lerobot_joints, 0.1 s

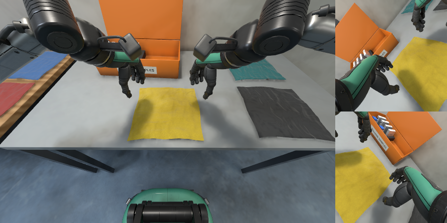R joints 113 59 -84 130 72 -75 55, 478 -106 120, -2 0 -100, 94 34 -2, 58, tips 15 10 124, 21 83 125, 4 83 125, -13 84 121, -27 86 110. L joints 85 52 -54 130 63 -89 48, 481 106 123, -1 1 -100, -94 35 1, 57, tips 14 -11 125, 21 -83 126, 4 -83 125, -13 -84 121, -28 -86 110. Torso joints 142. Base. Head 0 38. Camera 198 0 368, 60 0 -80, 0 -100 0
{"right_j1.pos": 112.8, "right_j2.pos": 58.6, "right_j3.pos": -84.2, "right_j4.pos": 129.8, "right_j5.pos": 72.2, "right_j6.pos": -74.7, "right_j7.pos": 54.5, "right_grip.pos": 60, "right_thumb_x.pos": 14.9, "right_thumb_y.pos": 10.2, "right_thumb_z.pos": 124.2, "right_index_x.pos": 20.9, "right_index_y.pos": 83.1, "right_index_z.pos": 125.3, "right_middle_x.pos": 3.8, "right_middle_y.pos": 83.3, "right_middle_z.pos": 125.0, "right_ring_x.pos": -12.9, "right_ring_y.pos": 83.5, "right_ring_z.pos": 121.5, "right_little_x.pos": -27.5, "right_little_y.pos": 85.9, "right_little_z.pos": 109.5, "left_j1.pos": 84.7, "left_j2.pos": 52.0, "left_j3.pos": -54.5, "left_j4.pos": 129.6, "left_j5.pos": 63.2, "left_j6.pos": -89.5, "left_j7.pos": 47.9, "left_grip.pos": 59, "left_thumb_x.pos": 14.5, "left_thumb_y.pos": -10.8, "left_thumb_z.pos": 124.5, "left_index_x.pos": 21.4, "left_index_y.pos": -82.7, "left_index_z.pos": 125.6, "left_middle_x.pos": 3.8, "left_middle_y.pos": -83.1, "left_middle_z.pos": 125.5, "left_ring_x.pos": -12.7, "left_ring_y.pos": -83.7, "left_ring_z.pos": 121.5, "left_little_x.pos": -27.6, "left_little_y.pos": -86.0, "left_little_z.pos": 109.6, "t1.pos": 141.6, "forward.pos": 0.0, "left.pos": 0.0, "turn_left.pos": 0.0, "pan.pos": 0.0, "tilt.pos": 38.1}

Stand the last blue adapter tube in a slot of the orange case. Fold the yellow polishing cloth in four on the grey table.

{"right_j1.pos": 108.7, "right_j2.pos": 58.7, "right_j3.pos": -86.7, "right_j4.pos": 131.0, "right_j5.pos": 66.0, "right_j6.pos": -72.0, "right_j7.pos": 56.6, "right_grip.pos": 60, "right_thumb_x.pos": 15.0, "right_thumb_y.pos": 10.8, "right_thumb_z.pos": 124.2, "right_index_x.pos": 20.9, "right_index_y.pos": 82.8, "right_index_z.pos": 125.3, "right_middle_x.pos": 3.9, "right_middle_y.pos": 83.4, "right_middle_z.pos": 125.1, "right_ring_x.pos": -12.8, "right_ring_y.pos": 83.0, "right_ring_z.pos": 121.5, "right_little_x.pos": -27.3, "right_little_y.pos": 85.4, "right_little_z.pos": 109.5, "left_j1.pos": 80.1, "left_j2.pos": 53.3, "left_j3.pos": -57.0, "left_j4.pos": 131.1, "left_j5.pos": 57.9, "left_j6.pos": -85.8, "left_j7.pos": 48.8, "left_grip.pos": 60, "left_thumb_x.pos": 14.5, "left_thumb_y.pos": -10.6, "left_thumb_z.pos": 124.5, "left_index_x.pos": 21.4, "left_index_y.pos": -82.4, "left_index_z.pos": 125.6, "left_middle_x.pos": 4.5, "left_middle_y.pos": -83.1, "left_middle_z.pos": 125.5, "left_ring_x.pos": -12.7, "left_ring_y.pos": -83.4, "left_ring_z.pos": 121.5, "left_little_x.pos": -27.5, "left_little_y.pos": -85.5, "left_little_z.pos": 109.6, "t1.pos": 141.6, "forward.pos": 0.0, "left.pos": 0.0, "turn_left.pos": 0.0, "pan.pos": 0.1, "tilt.pos": 38.1}
